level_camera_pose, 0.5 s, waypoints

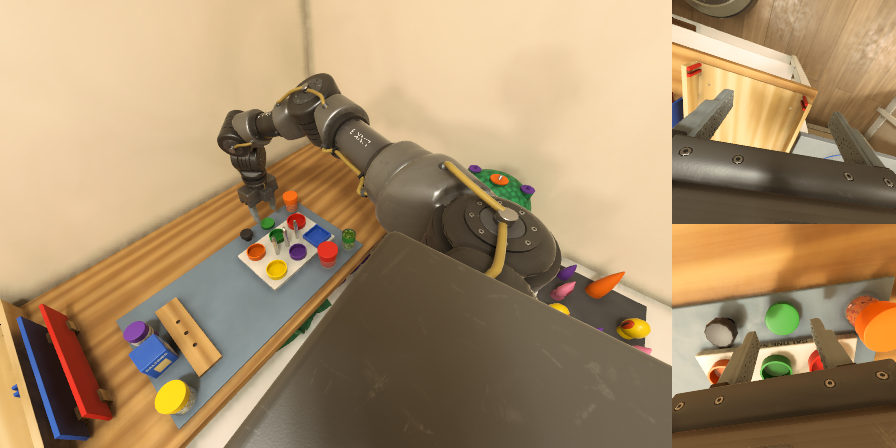R -229 588 586, 0 100 0, 58 0 81, 60. L -508 374 -299, 0 100 0, -58 0 -81, 110. Base. Head -54 48. Camera 1455, 0 74 67, 100 0 0
R443647396500600500558500581060 L373594175500600500442500419110 B500500500 E500500

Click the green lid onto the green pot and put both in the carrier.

R442658396499600500558500581060 L373593175
